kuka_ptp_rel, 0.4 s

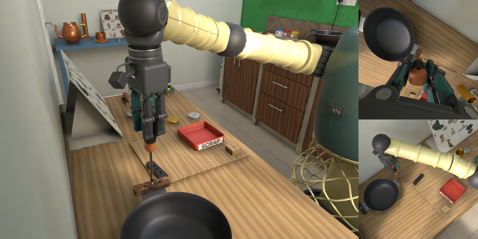R joints 104 1 96 40 94 106 30, 944 82 250, -1 -2 -100, 20 -98 2, 31. Torso joints 475. Base. Camera 1088 576 531, -36 -81 -46, -92 40 0

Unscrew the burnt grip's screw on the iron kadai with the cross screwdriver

PTP_REL {A1 -0.42, A2 0.24, A3 1.03, A4 0.54, A5 -0.81, A6 0.44, A7 -39.87}
GRIP(0.0)
